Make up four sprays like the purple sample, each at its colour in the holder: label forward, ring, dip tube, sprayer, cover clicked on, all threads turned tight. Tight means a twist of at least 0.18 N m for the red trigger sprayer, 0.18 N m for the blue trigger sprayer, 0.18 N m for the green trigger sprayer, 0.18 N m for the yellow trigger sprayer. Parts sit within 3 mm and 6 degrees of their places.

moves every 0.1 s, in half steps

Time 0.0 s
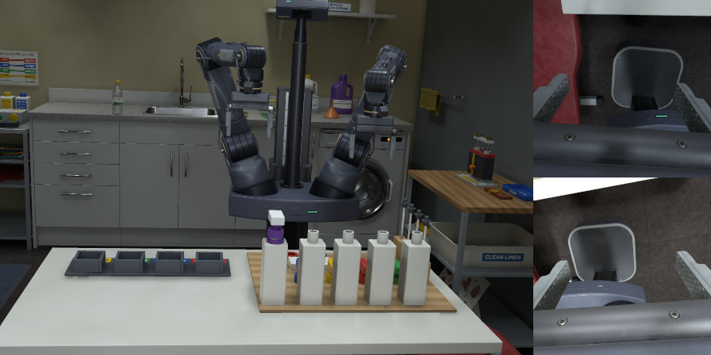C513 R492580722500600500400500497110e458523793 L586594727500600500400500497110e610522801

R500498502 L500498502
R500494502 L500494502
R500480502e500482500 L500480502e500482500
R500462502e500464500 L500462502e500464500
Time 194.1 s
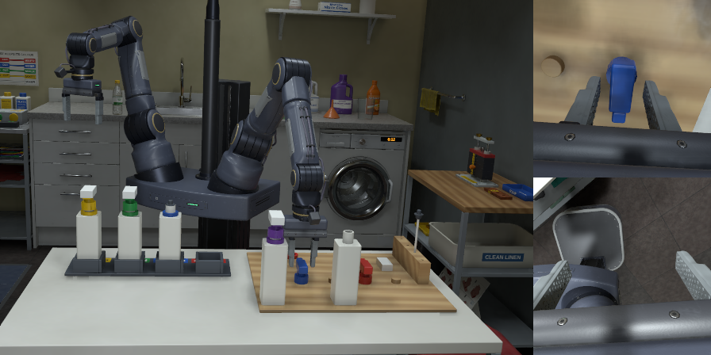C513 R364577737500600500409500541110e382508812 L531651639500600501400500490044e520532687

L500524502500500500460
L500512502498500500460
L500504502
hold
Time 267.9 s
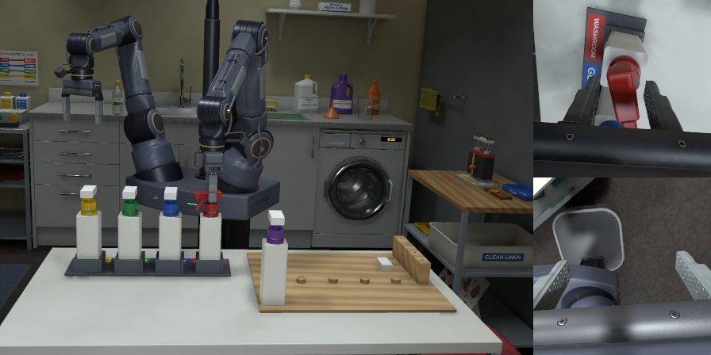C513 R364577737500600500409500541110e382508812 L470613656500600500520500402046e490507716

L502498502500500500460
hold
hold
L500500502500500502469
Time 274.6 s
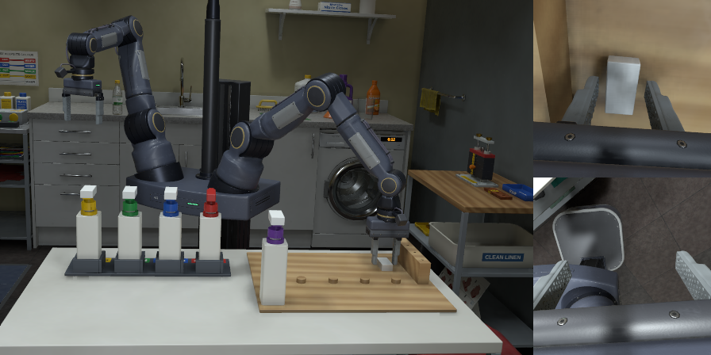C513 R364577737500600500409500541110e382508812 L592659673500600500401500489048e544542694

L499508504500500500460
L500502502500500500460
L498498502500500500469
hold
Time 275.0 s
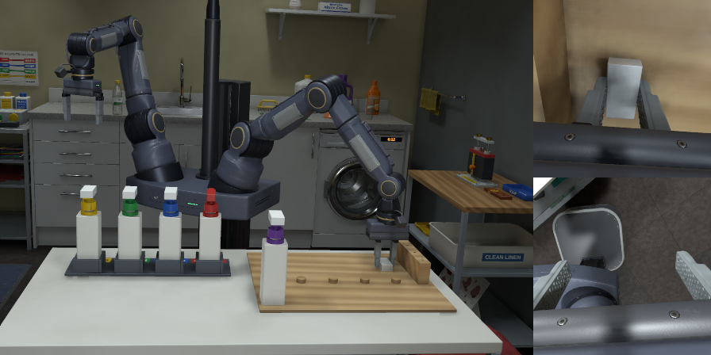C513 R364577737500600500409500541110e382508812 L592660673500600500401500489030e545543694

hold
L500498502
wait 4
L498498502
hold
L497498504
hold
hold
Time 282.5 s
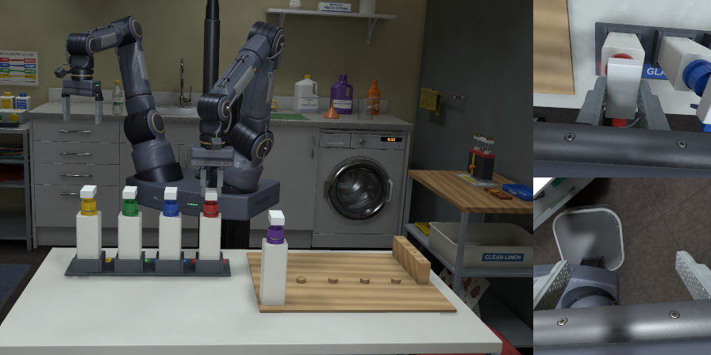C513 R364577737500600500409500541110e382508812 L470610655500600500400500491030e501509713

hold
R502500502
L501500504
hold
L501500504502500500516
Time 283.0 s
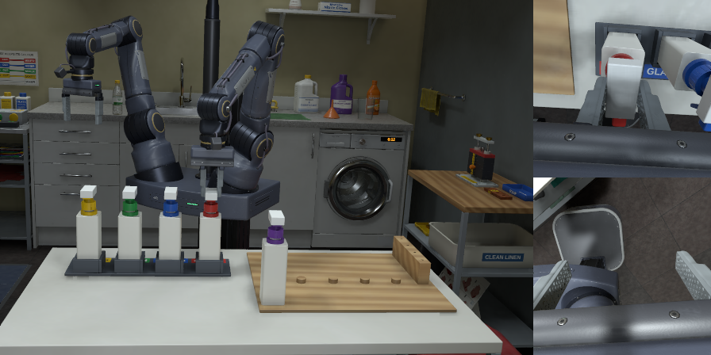C513 R364577737500600500409500541110e382508812 L470610655500600499400500491030e501508713

hold
hold
hold
hold
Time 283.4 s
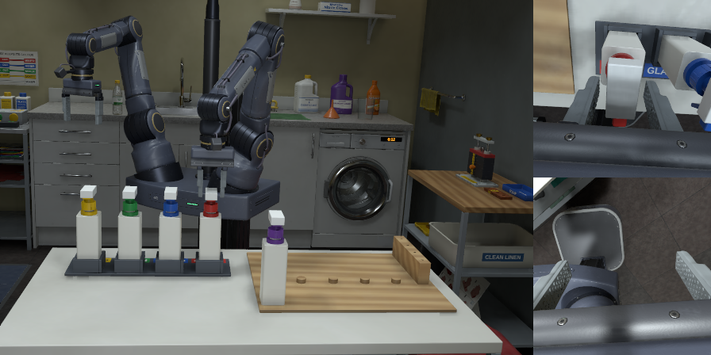C513 R364577737500600500409500541110e382508812 L470611656500600500400500491046e501508713

hold
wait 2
L502480502500500500534
L505460505
L521454517
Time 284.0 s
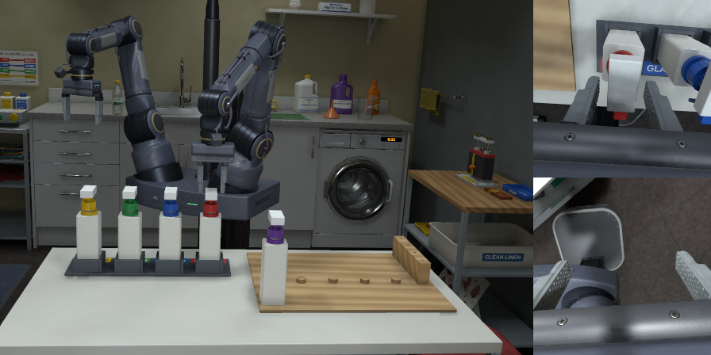C513 R364577737500600500409500541110e382508813 L470608656500600500400500491046e503508715

L541460529
L563464543
L581466555
L593470562
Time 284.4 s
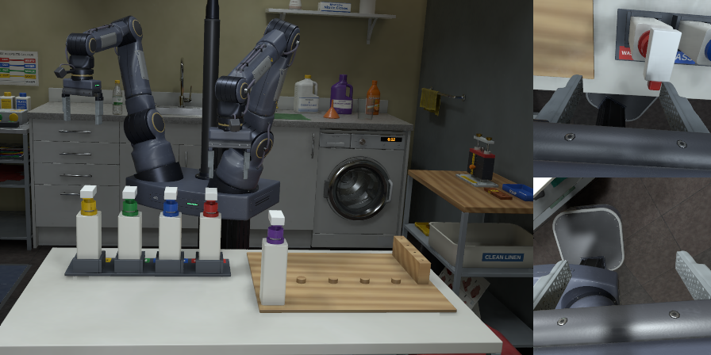C513 R364577737500600500409500541110e382508812 L483598664499600500400499491080e515506728

L595476564
L583482556
L570484547
L550488533
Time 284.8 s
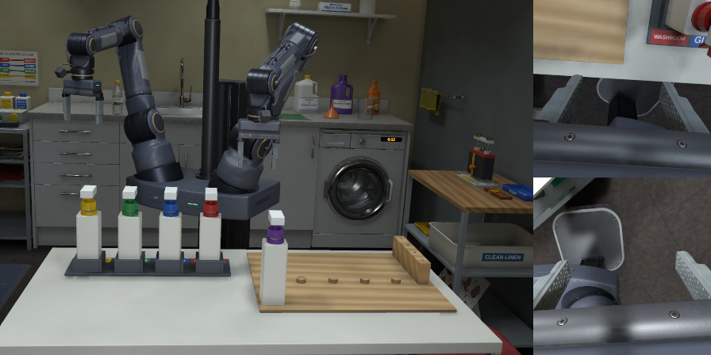C513 R364577737500600500409500541110e382508812 L499594675499600500400499491080e528509745

L534492523
L516496511
hold
hold
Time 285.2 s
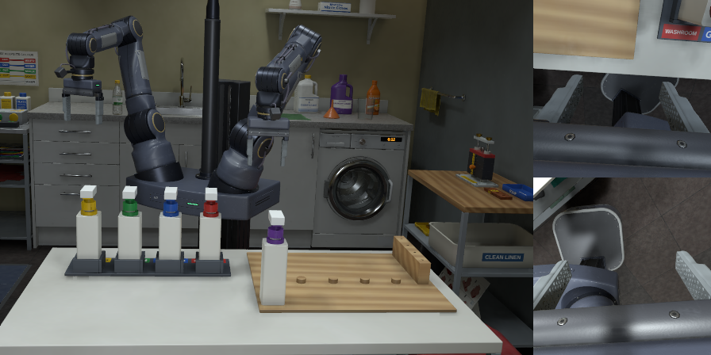C513 R364577737500600500409500541110e382508812 L505593679499600500400499491080e531510749

hold
L500500502
hold
hold
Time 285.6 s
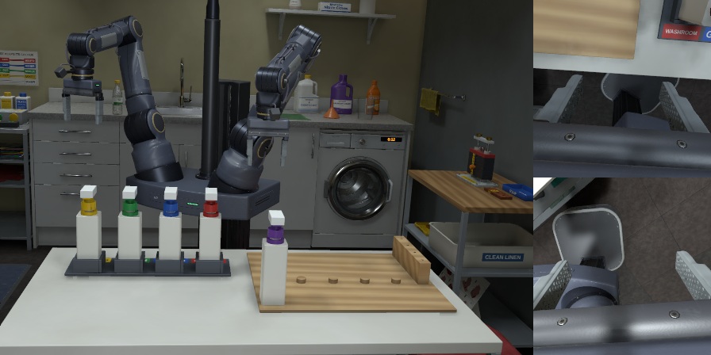C513 R364577737500600500409500541110e382508812 L505593679500600500400500491080e531510749

hold
hold
hold
hold
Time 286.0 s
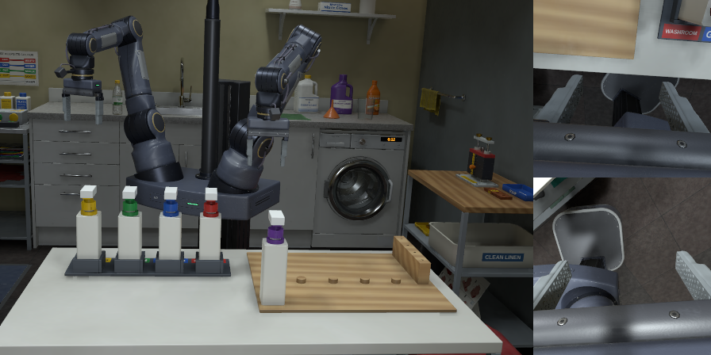C513 R364577737500600500409500541110e382508812 L505593679500600500400500491080e531510749

done
